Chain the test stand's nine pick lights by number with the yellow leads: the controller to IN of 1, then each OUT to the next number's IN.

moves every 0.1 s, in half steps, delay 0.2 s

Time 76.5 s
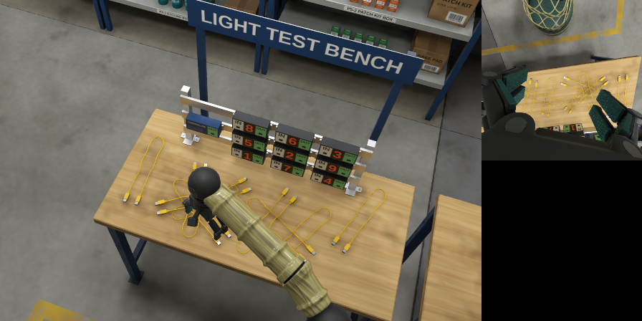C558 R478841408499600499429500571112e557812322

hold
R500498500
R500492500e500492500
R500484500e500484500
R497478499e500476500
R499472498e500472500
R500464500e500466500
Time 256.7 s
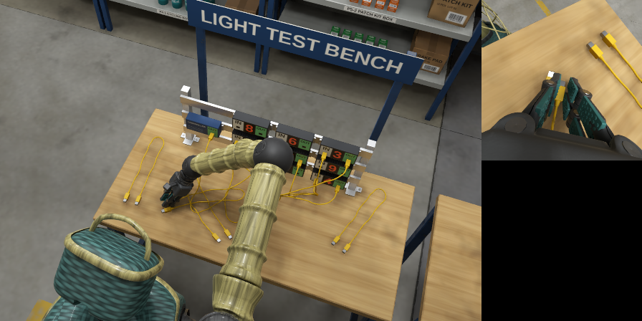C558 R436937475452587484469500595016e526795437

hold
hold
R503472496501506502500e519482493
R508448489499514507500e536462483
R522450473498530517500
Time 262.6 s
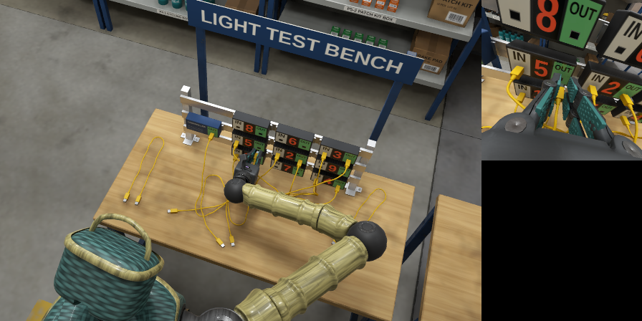C558 R520895500533540586593501464015e594828387

hold
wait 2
R499500503
R501498506
R500498509497500499500
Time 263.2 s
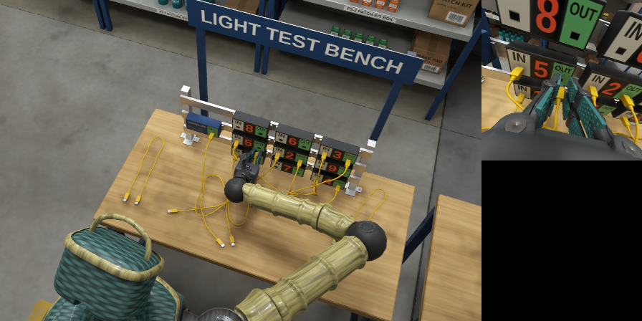C558 R520895501532540586593501464015e594828387

R498498510
R498498510
R500498509
R502498508
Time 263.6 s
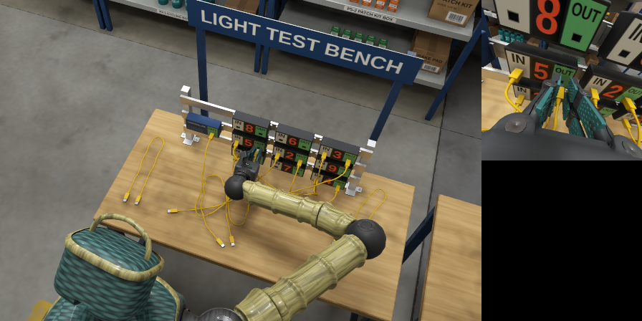C558 R520894503533541585593500464015e593828388

R503500510
R501500511
R500500509
R503498510
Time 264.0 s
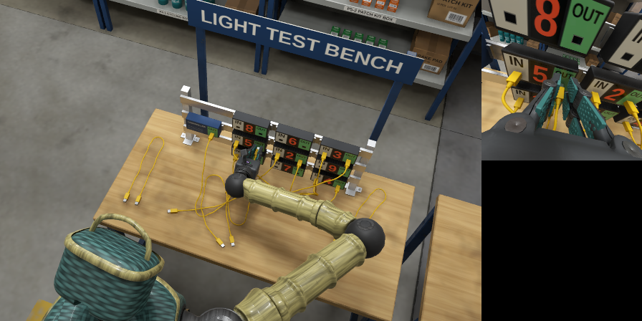C558 R521894505533541585593500464015e593828389

R502498512
R503498514
R500500500500500500500
R498500496502500499500
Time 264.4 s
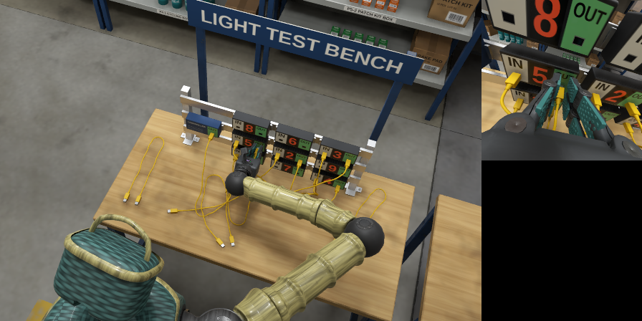C558 R521894506533542585593500464015e592827390

hold
hold
hold
hold
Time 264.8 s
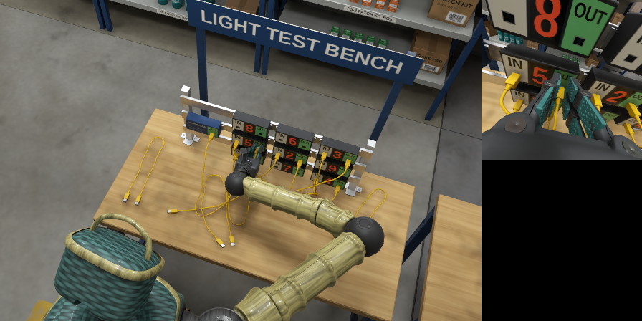C558 R521894506533541585593499464015e592827390

hold
R499498503
R501498506
R503498510
R504500512
R506500515
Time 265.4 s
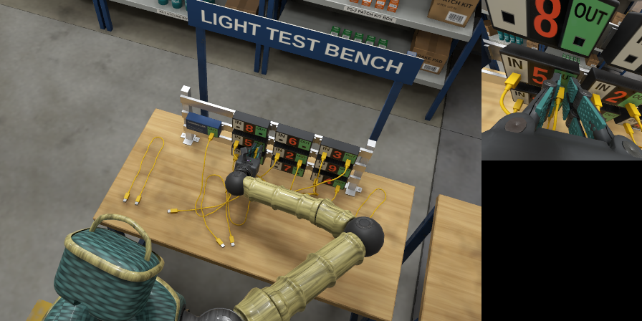C558 R521894506533542585593499464015e592827390

R507500519
R507500521
R507498523
R510498524
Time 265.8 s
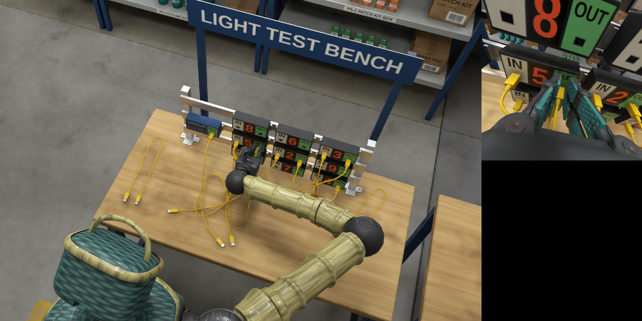C558 R521894507532543584593500464015e592827390

R510498524
R506498517
R504498512
R503498505
